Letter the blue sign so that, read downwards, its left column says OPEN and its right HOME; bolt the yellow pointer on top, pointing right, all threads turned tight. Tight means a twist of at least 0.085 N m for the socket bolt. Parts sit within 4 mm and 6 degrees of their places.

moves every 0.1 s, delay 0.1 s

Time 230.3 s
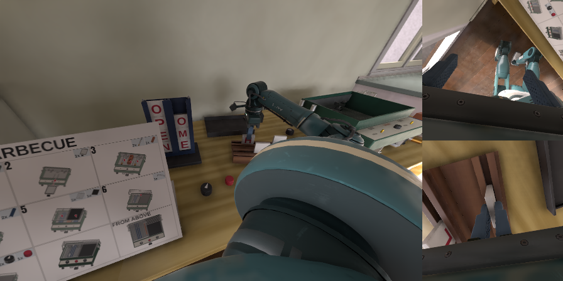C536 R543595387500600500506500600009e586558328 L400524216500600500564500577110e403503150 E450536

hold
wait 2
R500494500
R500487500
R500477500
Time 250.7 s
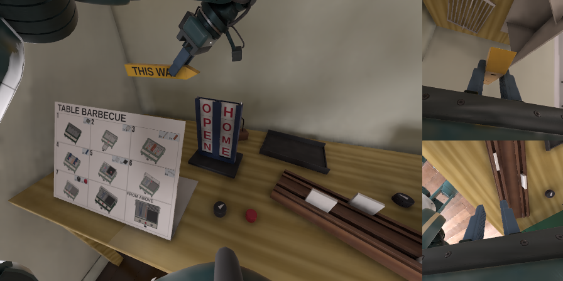C536 R578523291500600500566500575026e616494234 L474519352431571518476500403023e455488290 E505536

B506469464
B506472469
B505477474
B503482479
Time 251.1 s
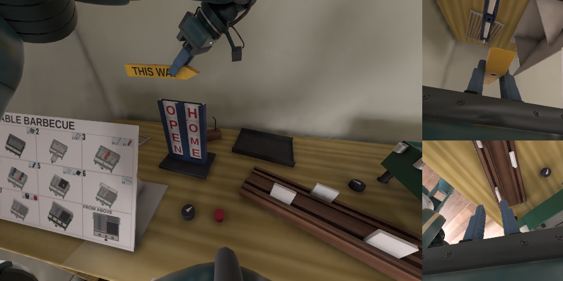C536 R578523291499600500566500575026e617494234 L474519352431571518476500403023e456488290 E505536

B502488486
B501495494
hold
hold
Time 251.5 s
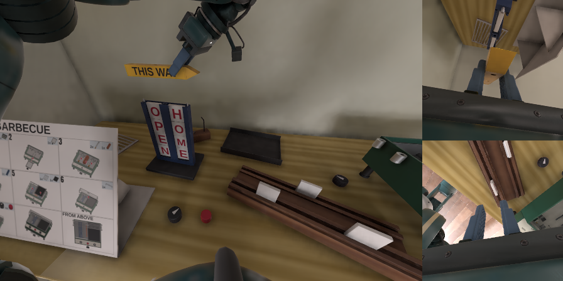C536 R578523291499600500566500575026e618494233 L474519352431570518476500403023e458488291 E505536

hold
hold
hold
hold
L501503503
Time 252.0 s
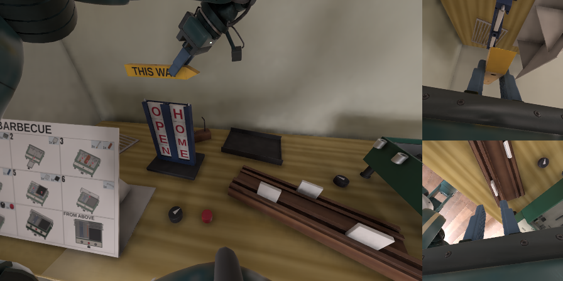C536 R578523291500600500566500575026e619494233 L474519352431571518475500403023e458488291 E505536

L503507506
L505514512
L508520518
L509524520
